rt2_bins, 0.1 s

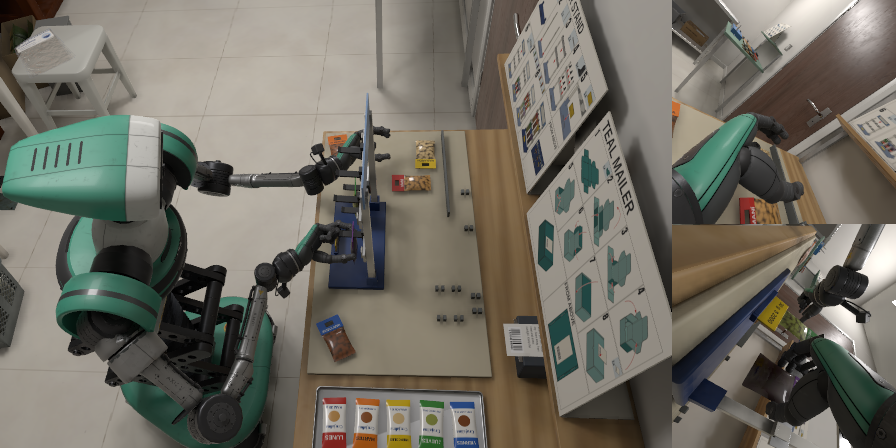R 540 65 914, 100 1 -2, -1 100 -1, 51, tips 15 11 124, 24 78 126, 6 78 126, -10 42 56, -22 41 51. L 624 364 940, 100 1 0, 1 -100 -2, 65, tips 15 -6 124, 24 -86 125, 6 -87 125, -10 -41 66, -21 -39 59. Base. Camera 627 -689 2079, -9 57 -82, 100 5 -7

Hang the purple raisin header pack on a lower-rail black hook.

0 128 128 128 128 128 128 158 128 123 129 128 130 129 128 131 129 128 128 128 128 128 128 128 128 128 128 128 128 82 128 128 128 128 128 128 128 128 128 128 128 128 128 128 128 128 128 128
